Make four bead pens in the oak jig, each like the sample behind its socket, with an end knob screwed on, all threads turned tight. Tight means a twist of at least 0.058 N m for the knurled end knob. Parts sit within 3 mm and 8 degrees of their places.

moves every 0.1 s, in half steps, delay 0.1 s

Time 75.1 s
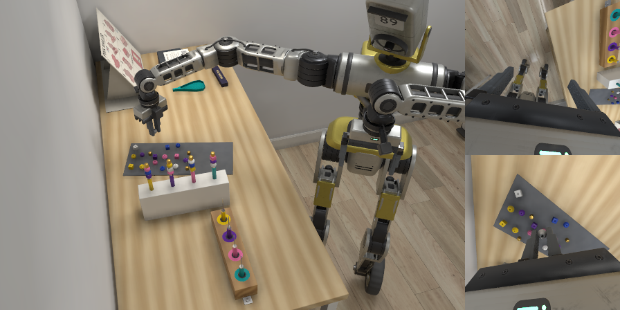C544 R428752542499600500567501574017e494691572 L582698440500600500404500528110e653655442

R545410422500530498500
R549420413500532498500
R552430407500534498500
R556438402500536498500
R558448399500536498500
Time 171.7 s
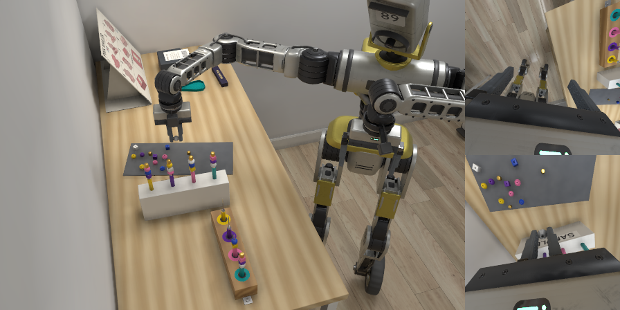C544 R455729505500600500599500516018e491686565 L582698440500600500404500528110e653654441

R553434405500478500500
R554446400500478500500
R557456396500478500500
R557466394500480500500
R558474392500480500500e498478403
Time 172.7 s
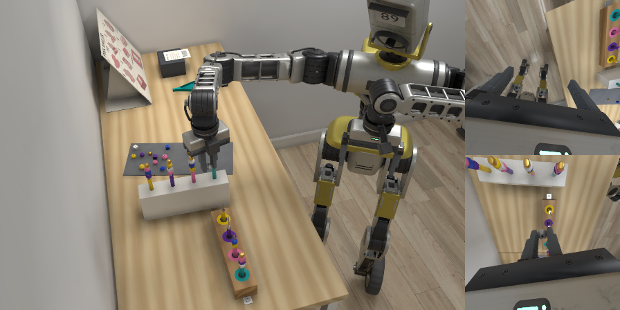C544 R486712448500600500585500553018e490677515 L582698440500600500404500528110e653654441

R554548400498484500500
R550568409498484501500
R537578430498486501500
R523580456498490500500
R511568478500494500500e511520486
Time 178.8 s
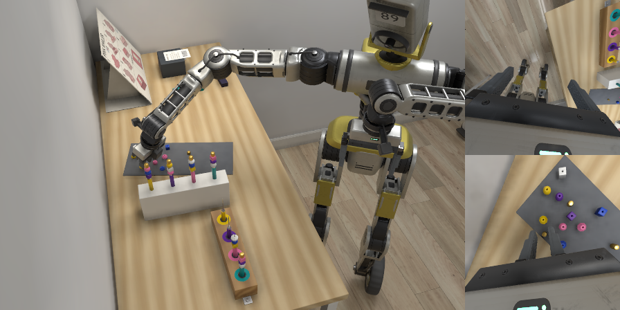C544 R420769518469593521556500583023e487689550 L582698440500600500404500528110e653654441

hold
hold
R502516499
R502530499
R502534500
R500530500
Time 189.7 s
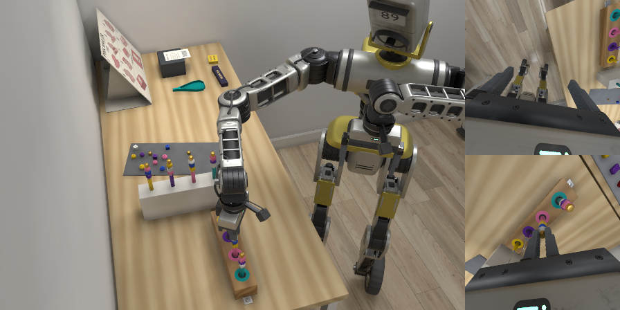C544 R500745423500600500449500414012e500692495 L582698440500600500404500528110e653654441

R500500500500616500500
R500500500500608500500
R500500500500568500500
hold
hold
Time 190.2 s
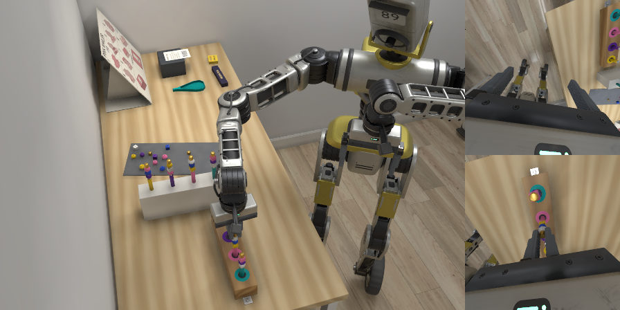C544 R500745423501600500405501470012e500692495 L582698440500600500404500528110e653653441

hold
R500500500500500500510
R500500500500500500507
hold
hold
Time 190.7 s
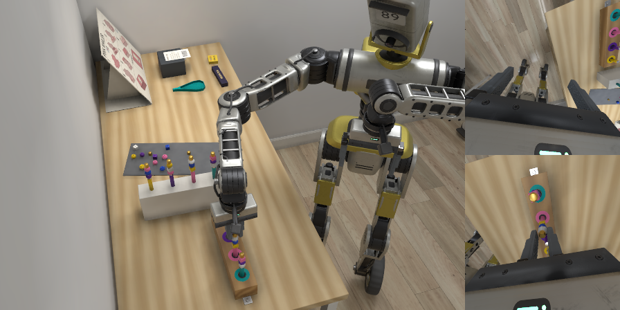C544 R500745423501600500405501470019e500692495 L582698440500600500404500528110e653653441

R500500500500474500500
R500500500500430500500e499490498
R500500500500400500500
R498498500500390500500
R500500500500386500500
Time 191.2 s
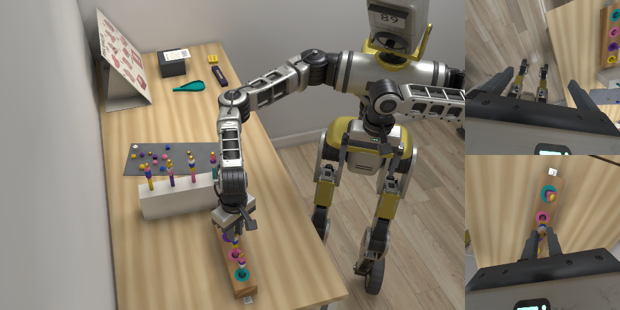C544 R500744423500600500434500425019e500691495 L582698440500600500404500527110e653654442

R500502500500386500500
R500500500500386500500e500494502
R500500500500388500500
R500500500500388498500
R500502500500386498500
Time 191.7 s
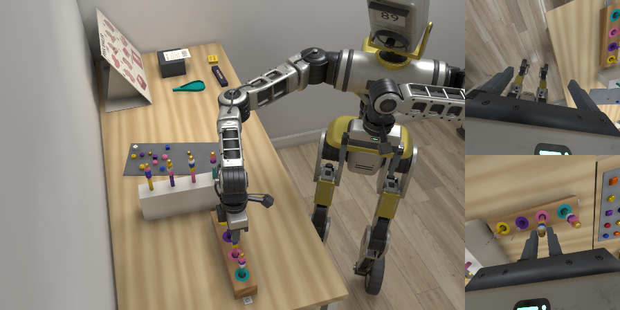C544 R499745423500600501543501410019e500691495 L582698440500600500404500528110e653654441

R500500500500386500500e500496502
R500500500500388500500
R500500500500388500500
R500500500500386500500
R498500500500386500500e498492500
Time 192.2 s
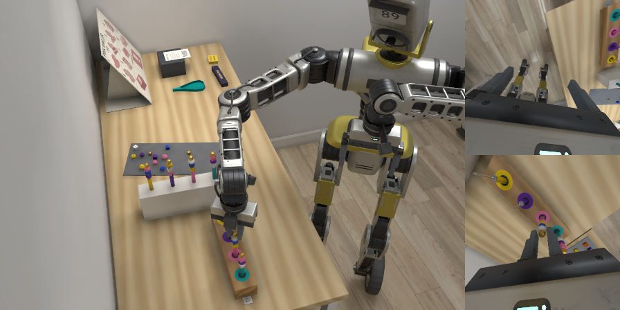C544 R500745423500600500600501493019e500690495 L582698440500600500404500528110e653653441

R500500500500388500500
R500498500498388500500
R500498500499386498500
R500502500500386500500
R500500498500388500500e502496499
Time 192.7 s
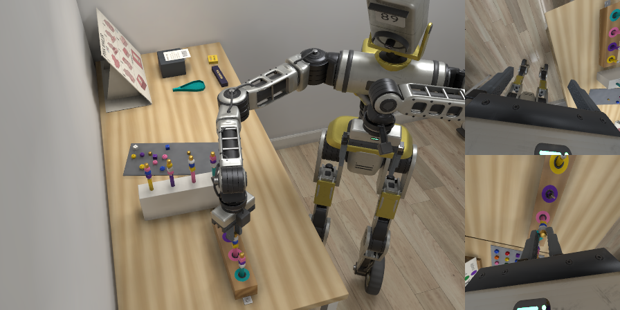C544 R499745423500600500555500584019e499690496 L582698440500600500404500528110e653654442

R502500500500388500500
R500500500500386500500
R500502500500386500500
R500500500498388500500e497496503
R500500500498388500500
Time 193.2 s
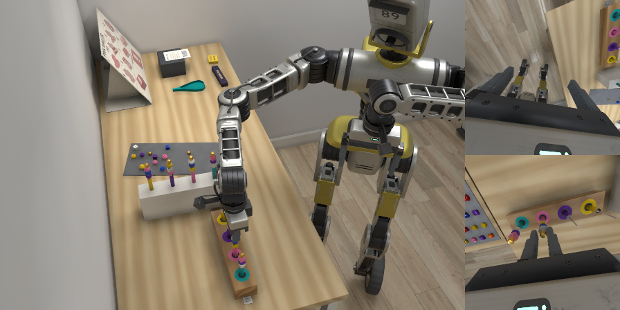C544 R500745423501600500454500589019e499690496 L582698440500600500404500527110e653653441

R498498500500386500500
R500500500500412500500
R500502500500458500500
R500500500
hold
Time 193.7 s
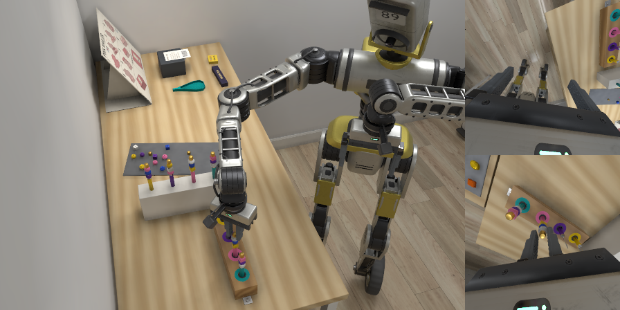C544 R499745423501600500411500546019e500690496 L582698440500600500404500528110e653653441

hold
R500500500500500500489
hold
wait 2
R500500500500526500500
R500500500500570500500e498492500
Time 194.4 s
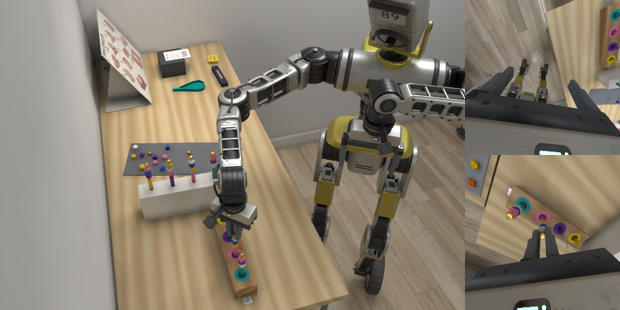C544 R499745423501600500412500548012e500690495 L582698440500600500404500528110e653653441

R500500500500600500500
R500500500500612500500
R500500500500614500500
R500500500500612500500
R500500500500612500500
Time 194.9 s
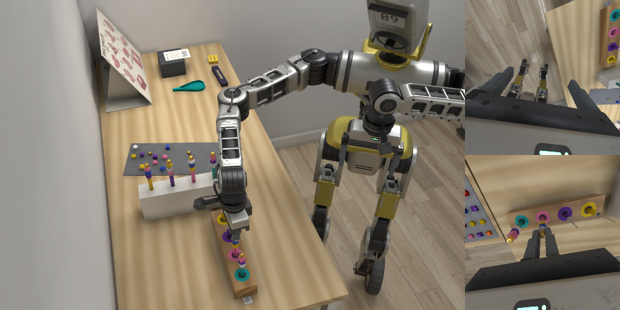C544 R499745423500600500478500598012e499689496 L582698440500600500404500528110e653654442

R500500500500614500500e500498500
R500500500502614500500
R500500498500612500500
R500500500500612500500
R500500500500614500500e500498502
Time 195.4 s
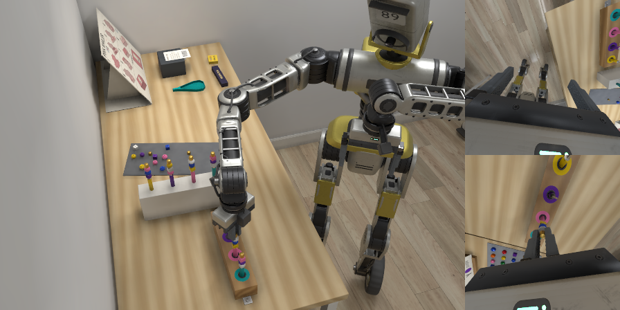C544 R499745423500600500581500559012e499690496 L582698440500600500404500528110e653653441

R500500500500614500500
R500500500500612500500
R500500500500612500500e500502498
R500500500500614500500
R500500500500614500500
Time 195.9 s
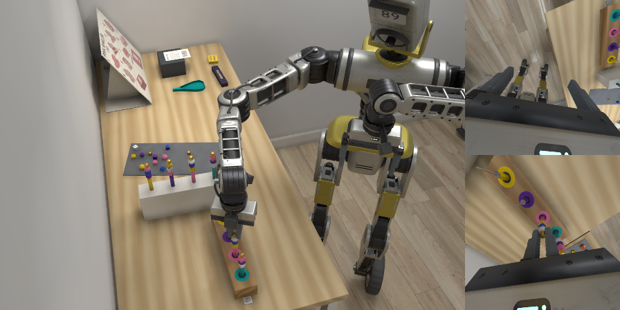C544 R499745423500600500595500469012e500690496 L582698440500600500404500527110e653653441

R500500500500614500500e499496498
R500500500500612500500
R498500500500612500500
R498500500500614500500
R500500500500614500500
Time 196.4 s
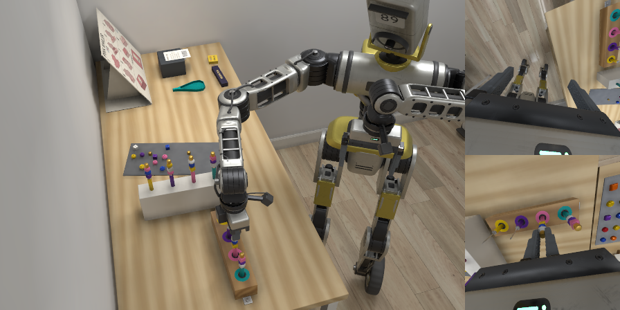C544 R499745423500600500509500400012e500691495 L582698440500600500404500527110e653654442

R500500500500614500500e500500502
R500500500500612500500
R500500500500612500500
R500500500500614500500e500502502
R500500498500588500500
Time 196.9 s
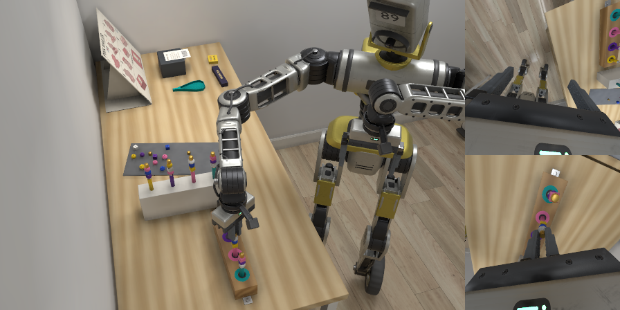C544 R499745423501600500417501444012e500691496 L582698440500600500404500528110e653653441

R500500500500542500500
R500500500
R500500500500502500500
hold
hold
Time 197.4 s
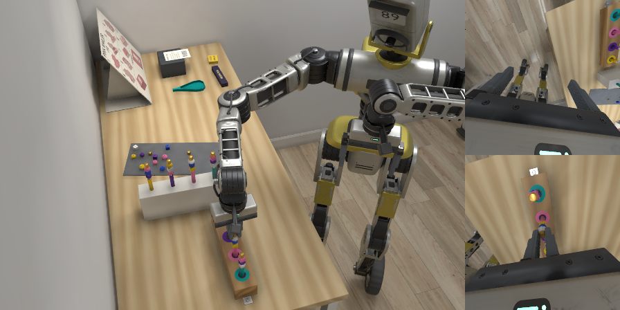C544 R499745423501600500404501471012e500692496 L582698440500600500404500528110e653653441

R500500500500500500510
R500500500500500500507
hold
hold
R500500500500474500500
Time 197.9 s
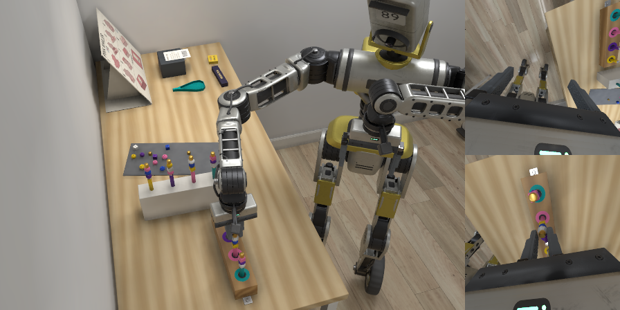C544 R499745423501600500404501471019e500692496 L582698440500600500404500528110e653653441

R500500500500430500500
R500500500500398500500e500496500
R500500500500388500500
R498500500500386500500
R500500500500386500500e500496500
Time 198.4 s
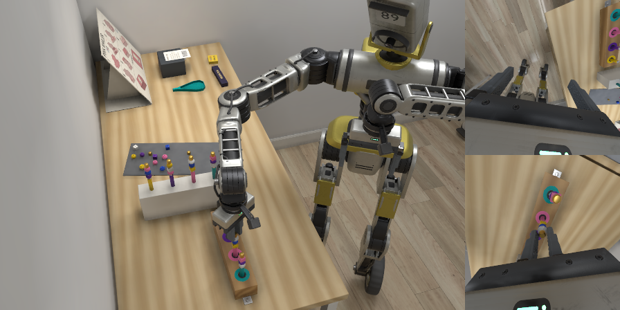C544 R500745423500600500442501418019e500691495 L582698440500600500404500528110e653654441

R500500500500388500500
R500500500500388500500
R500500500500388500500
R500500500500386500500e500496502
R500500500500386500500
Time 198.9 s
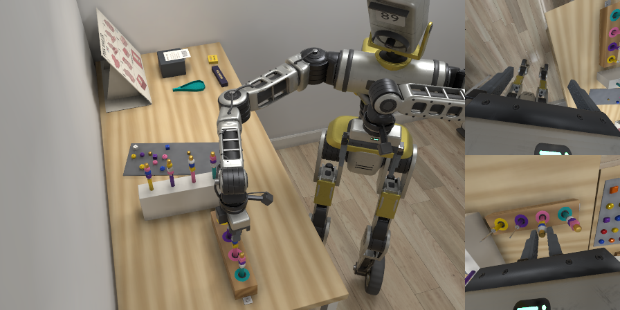C544 R500745423500600500543501410019e500691495 L582698440500600500404500528110e653654441

R500500500500388498500
R500500500500388498500e500498502
R500500500500386500500
R500500500500386500500
R500500500500388500500e500496502
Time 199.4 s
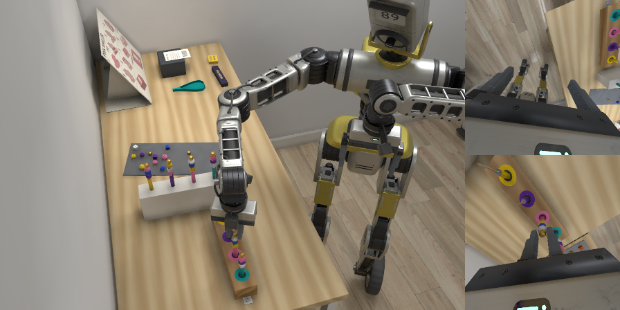C544 R499745423500600500600500504019e500690495 L582698440500600500404500527110e653653441

R500500500500388500500
R500500500498386500500
R500500500500386500500
R500500500500388500500e499494498
R500500498500388500500
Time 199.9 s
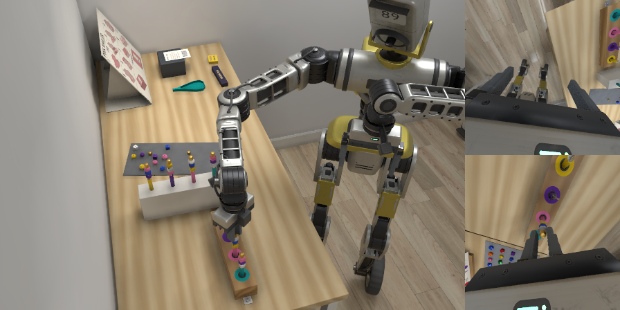C544 R499745423500600500546500589019e499689496 L582698440500600500404500527110e653654441

R500498500500386500500
R500498500500386500500
R500502500500388500500e500494498
R500502500500388500500
R500500500498386500500
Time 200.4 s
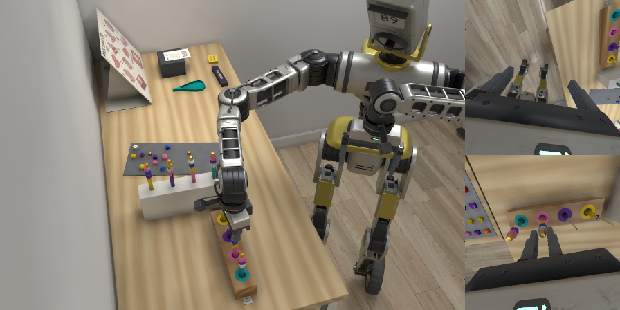C544 R499745423500600500445500584019e499689495 L582698440500600500404500528110e653654442

R500500500500412498500
R500500500500458500500
R500500500500488500500
hold
R500500500
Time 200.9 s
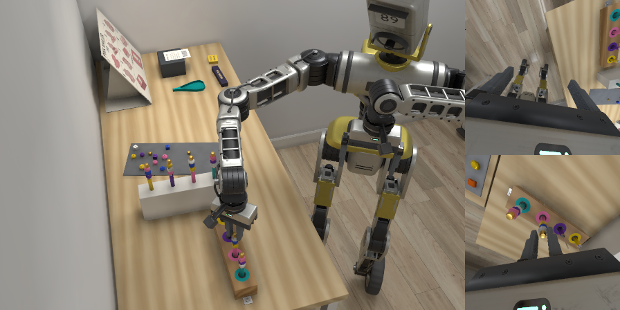C544 R499745423500600500411500546019e499689496 L582698440500600500404500528110e653654442

R500500500500502500489
hold
R500500500500500500500
hold
R500500500500526500500
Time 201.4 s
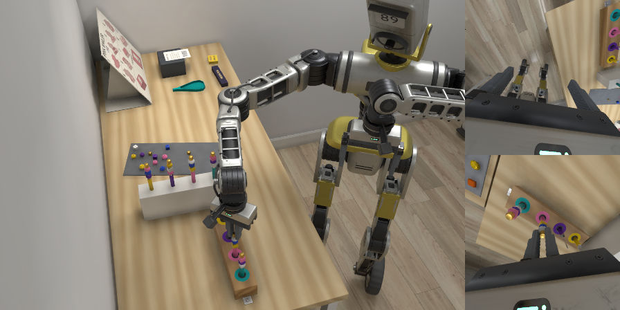C544 R499745423500600500411500546012e499689496 L582698440500600500404500528110e653654442

R500500500500570500500
R500500500500600500500e500498502
R500500500500612500500
R500500500500614500500
R500500500500612500500e500500502
